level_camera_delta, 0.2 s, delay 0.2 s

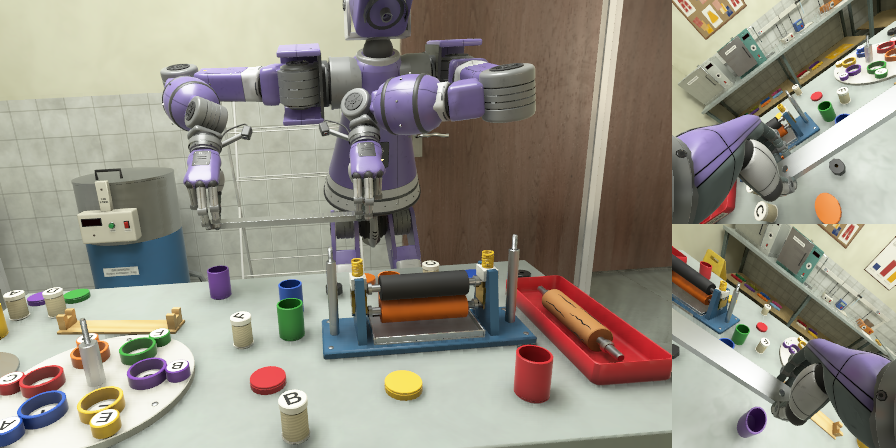R -251 222 848, 0 100 0, 5 0 -100, 26, tips 15 27 124, 24 68 125, 6 68 125, -10 43 55. L 42 223 864, 0 100 0, -5 0 100, 26, tips 15 -27 124, 24 -69 125, 6 -69 125, -10 -43 56. Base. Camera 1190, -1 28 96, 100 5 0

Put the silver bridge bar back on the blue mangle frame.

R574470439500500500485t502528490i498485495m500488496r500500500 L573469439500500499485t503471489i498514496m499514495r500500500 B500500500
